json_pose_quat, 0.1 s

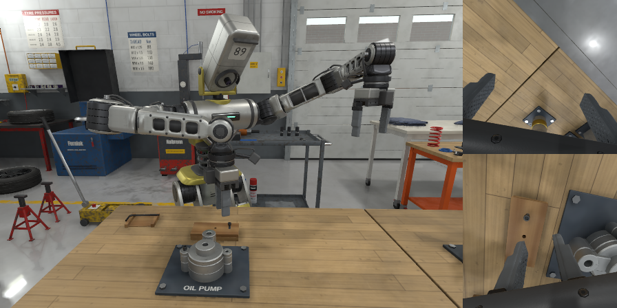R 430 -166 96, 0 0 -100, 100 -10 0, 33. L 511 274 275, 0 0 -100, 0 100 0, 110. Base. Camera 986 -417 404, -86 43 -26, 45 89 -1
{"right": {"position": [0.430, -0.166, 0.096], "rotation": [0.000, 0.741, 0.672, -0.001], "gripper": 0.033}, "left": {"position": [0.511, 0.274, 0.275], "rotation": [0.000, 0.001, -1.000, 0.000], "gripper": 0.110}, "base": [0.000, 0.000, 0.000]}

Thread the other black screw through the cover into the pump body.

{"right": {"position": [0.424, -0.155, 0.089], "rotation": [-0.001, 0.599, 0.801, 0.001]}}
